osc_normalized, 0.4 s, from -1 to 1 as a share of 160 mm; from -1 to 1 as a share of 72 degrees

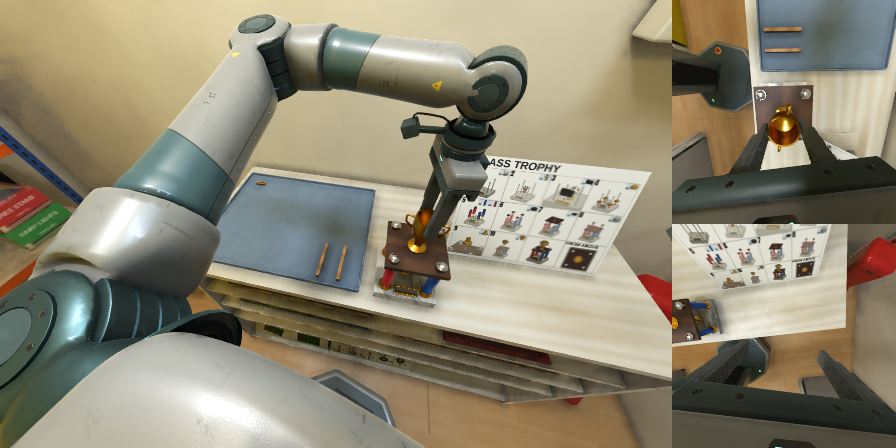R 527 -372 355, 0 0 -100, 0 -100 0, 128. L 497 10 245, 0 0 -100, 92 38 0, 55. Head 28 49. Camera 125 35 601, 58 31 -75, 47 -88 0

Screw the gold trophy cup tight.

[0.000, 0.000, 0.000, 0.000, 0.000, 0.000, -1.00, -0.001, 0.000, -0.007, 0.003, -0.005, -0.663, 0.29, 0.000, 0.000]
